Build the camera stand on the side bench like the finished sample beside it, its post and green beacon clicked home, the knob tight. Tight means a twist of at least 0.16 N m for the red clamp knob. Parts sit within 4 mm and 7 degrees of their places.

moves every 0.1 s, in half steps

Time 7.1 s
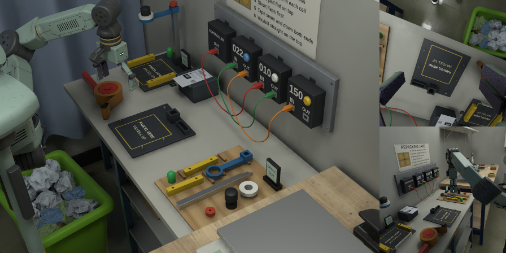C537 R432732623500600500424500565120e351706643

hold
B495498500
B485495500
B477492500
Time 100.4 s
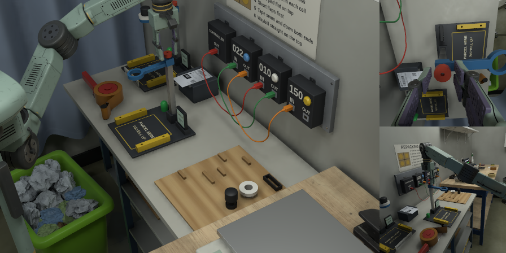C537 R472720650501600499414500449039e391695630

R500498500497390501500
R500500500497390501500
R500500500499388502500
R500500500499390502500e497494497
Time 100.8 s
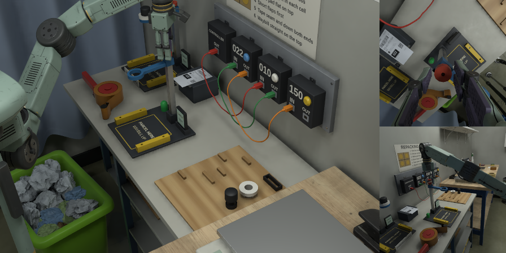C537 R472720650500600499477499403039e390692628

R501500498498390499500
R500502500498388499500e496496499
R500500500497390501500e501504503
R500498500497388501500
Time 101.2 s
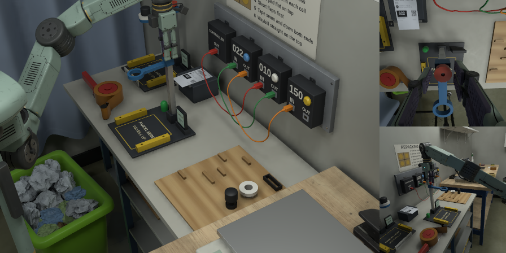C537 R472720650501600498555498417039e390692628

R500500500499388502500e499500502
R500500500499390502500e499504502
R500500500497390501500
R500500500497388501500e500502500
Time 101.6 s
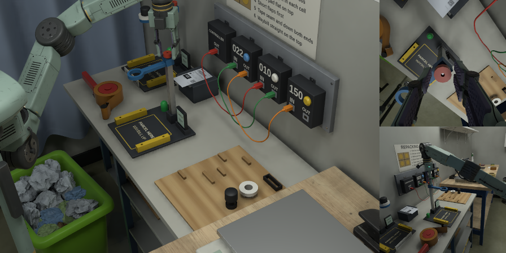C537 R472720650501600499598498482040e389692628

R500500500499390502500
R500500500499388502500e498500499
R500500500498388499500e499504504
R500500500498386499500
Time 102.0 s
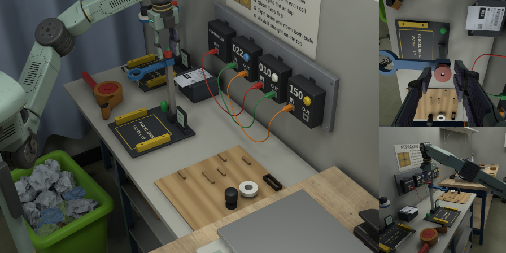C537 R472720650502600499586499552039e389692629

R499500502497390501500
R500498500497390501500e500488494
R500500500499398502484e501496498
R500502500500442500500
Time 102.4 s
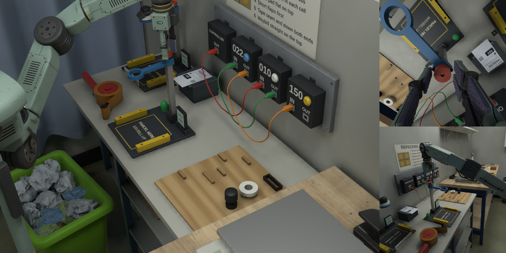C537 R472720650501600500519500598036e389690628

R500500500500496500500
R500498500500554500500
R499498502501592498500
R499498502503608499500
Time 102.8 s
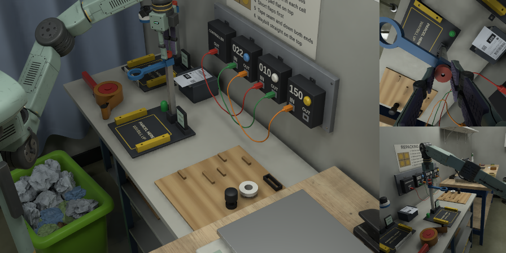C537 R472720650502600499559500581028e389692629

R499498502503614499500
R500498500503612499500
R500498500503612499500
R500498500503612499500
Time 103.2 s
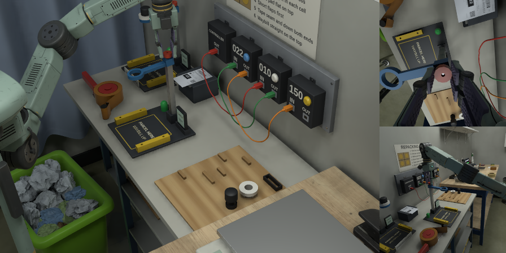C537 R472720650501600499598499522028e390695630

R500498500503610499500
R500498500501614496500
R500498500501612496500
R500498500501612496500
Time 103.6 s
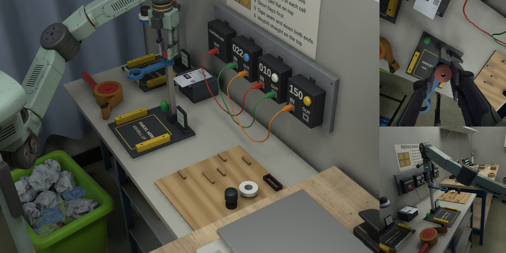C537 R472721650501600499583498445028e391698632

R500498500503612499500
R500498500501612498500
R500498500501612498500
R500498500503612499500e500502500
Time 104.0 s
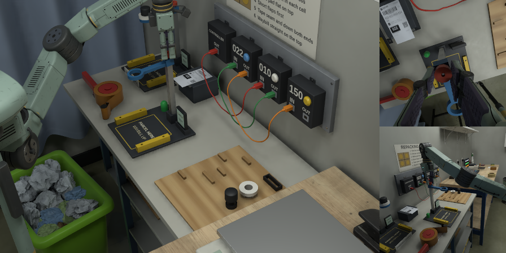C537 R472721650501600499506499400028e393700632

R500498500503612499500
R498498499501612498500e499496497
R498498499501610498500
R498498499503612499500e498496499
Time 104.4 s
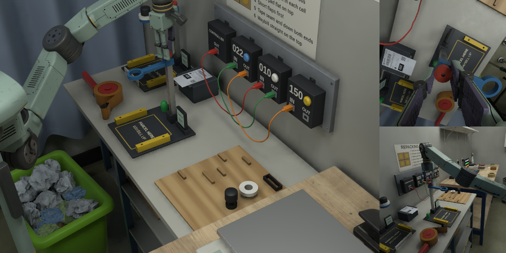C537 R472721650501600499440499420028e393700632

R498498499503614499500
R498498499503614499500e498498499
R497498501503610499500
R499498502503612499500e498498499
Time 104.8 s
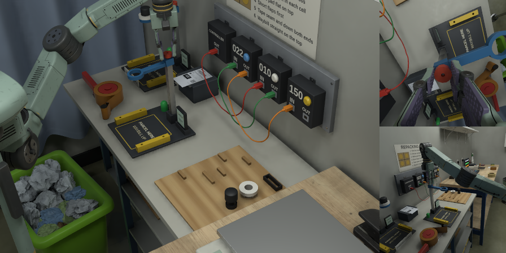C537 R472721650501600499401501489028e393700632

R499498502503612499500
R499498502503612499500e500498500
R499498502503614499500
R499498502503612499500e496496499
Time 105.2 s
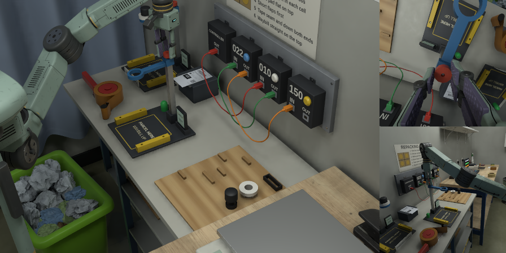C537 R472721650501600499431501572028e393701632

R499498502503604499500
R499498502501566498500
R499498502501524498500
hold
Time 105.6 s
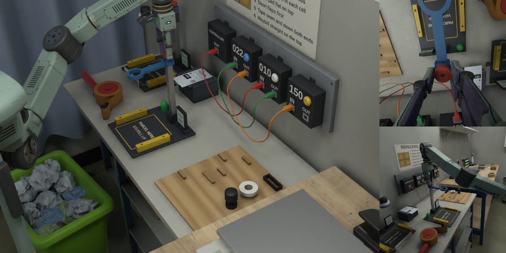C537 R472721650501600499465501594028e393701633

hold
R499498502500490500511
R499498502500474500500
R499498502500440500500
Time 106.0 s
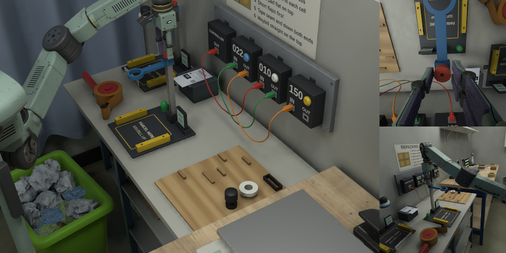C537 R472720650501600500453501588036e393700632

R500500500500406500500
R500500500498388499500
R500500500498386499500
R500500500497386501500
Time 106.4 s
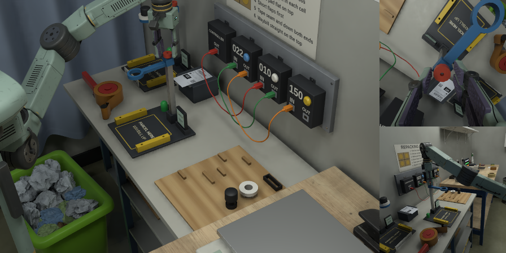C537 R472720650501600500408501538039e391698632

R500500500497384501500
R500500500499386502500
R500500500500386500500
R503500499498386499500e493480489
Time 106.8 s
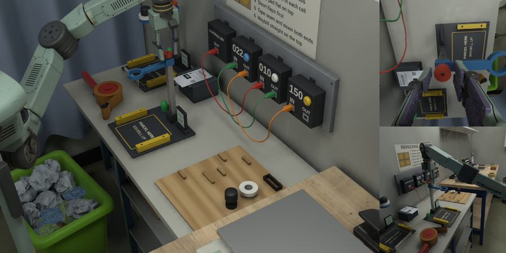C537 R472720650501600500415501448039e391696630

R500500500498384499500
R500498500497386501500
R500500500497386501500
R500500500500384500500e498498499
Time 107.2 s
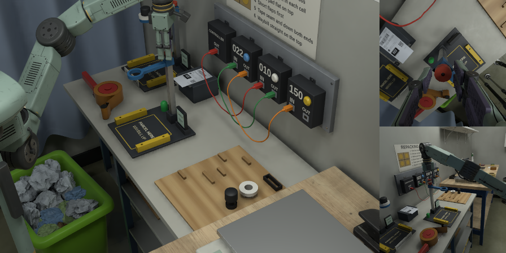C537 R472720650501600499481499402039e390692628

R500500500500386500500
R500500500497386501500e500498500
R500500500497388501500e501502503
R500500500499386502500
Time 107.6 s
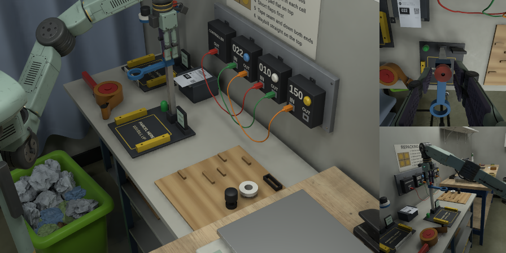C537 R472720650501600499551499414039e390692628

R500500500500386500500e499502502
R500500500498384499500
R500500500498386499500e498498499
R500500500497384501500e501504503
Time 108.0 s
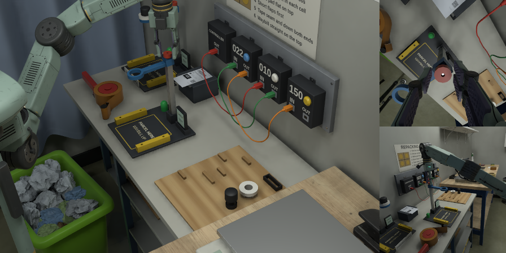C537 R472720650501600499600499491039e389691628

R500500500499396502483
hold
R500500500500500500500
R500498500500554500500
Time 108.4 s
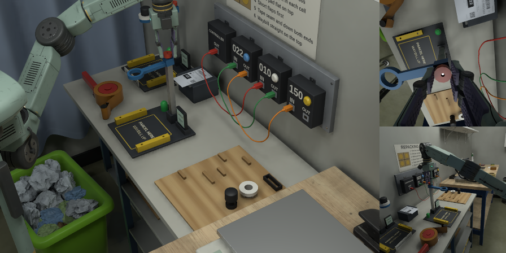C537 R472720650501600499597499523028e390691628

R500500500501592498500
R501500498501610498500
R500500500503610499500
R498500499503612499500
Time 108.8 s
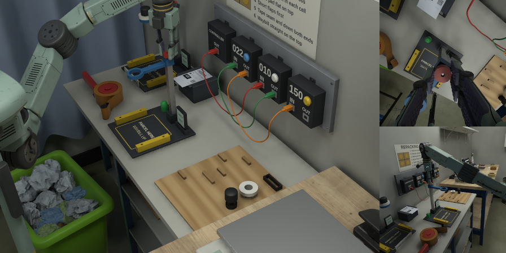C537 R472720650501600499583499444027e391695630

R498500499501604498500
R498500499500582500500
R498500499500554500500
R498500499500540500500
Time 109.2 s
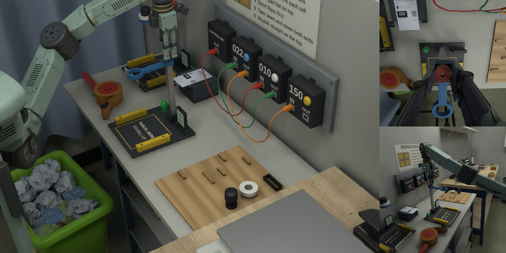C537 R472720650501600499545499411027e391697631

R498500499500536500500
R498500499500536500500
R497500501500542500500
R497500501501566498500
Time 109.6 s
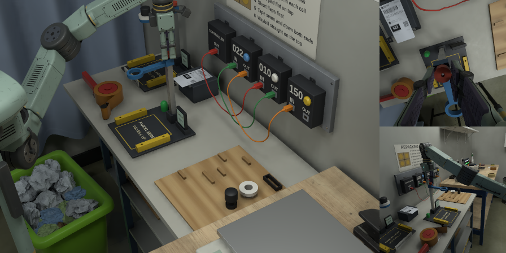C537 R472720650501600499512499401027e392698631

R497500501503594499500
R497498501503606499500
R497498501502610501500
R497498501503608499500
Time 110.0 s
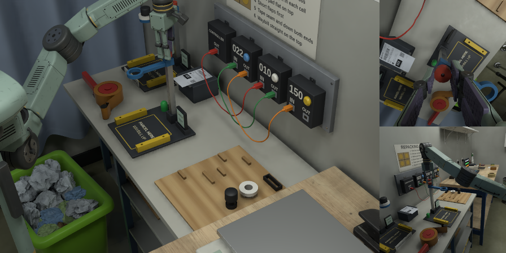C537 R472721650501600499440499420027e393700632

R497498501503606499500e498500499
R499498502503582499500
R499498502503552499500
R499498502503540499500
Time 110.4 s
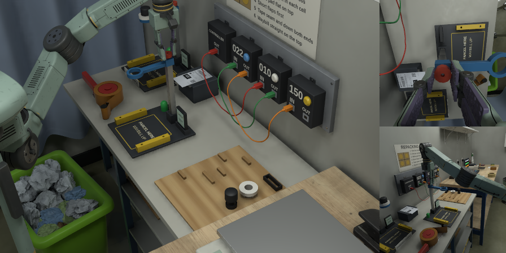C537 R472721650500600499409500459027e393701632

R499498502503536499500
R499498502503536499500
R499498502503536499500e494494500
R499498502503536499500
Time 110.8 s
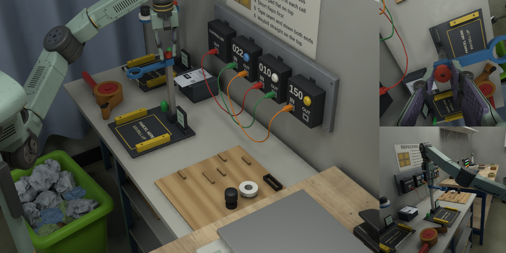C537 R472721650500600499401500488027e393701632

R499498502503536499500
R499498502501536498500
R499498502501536498500
R499498502503536499500e494494498
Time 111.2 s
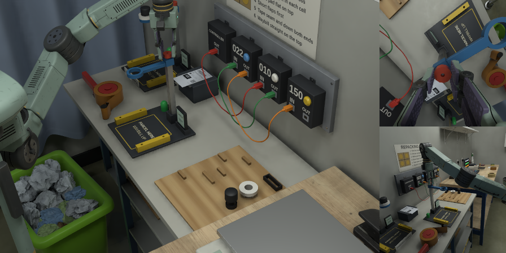C537 R472721650500600499401500515027e393701632

R499498502501536498500
R499498502501536498500
R499498502501536498500
R499498502501536498500
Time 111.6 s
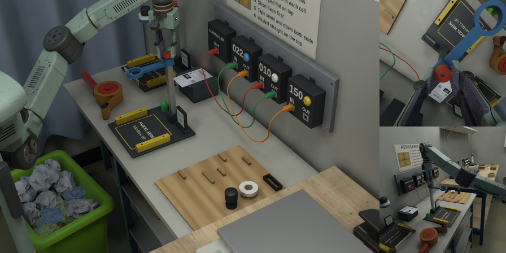C537 R472721650500600499408501540027e393701632

R499498502501536498500
R500500500500486500500
hold
hold
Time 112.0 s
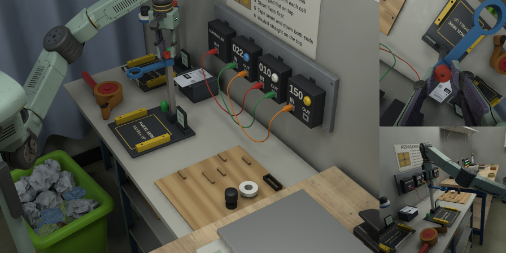C537 R472721650500600499408501538027e393701632

hold
hold
R500500500500508500500e497494497
R500500500500518500500e497492497
R500500500500524500500
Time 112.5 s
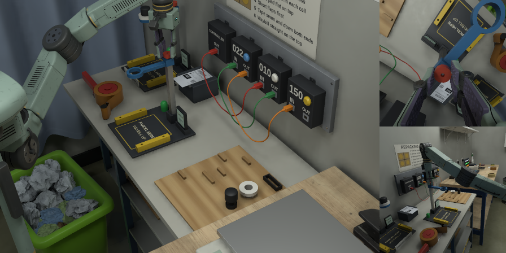C537 R472721650500600499409501541027e393700632

R500500500500524500500
R500500500500516500500
hold
hold
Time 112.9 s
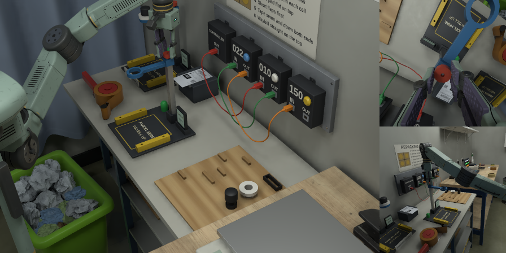C537 R472721650500600499415501552027e393700632

R500500500500502500513
hold
hold
hold
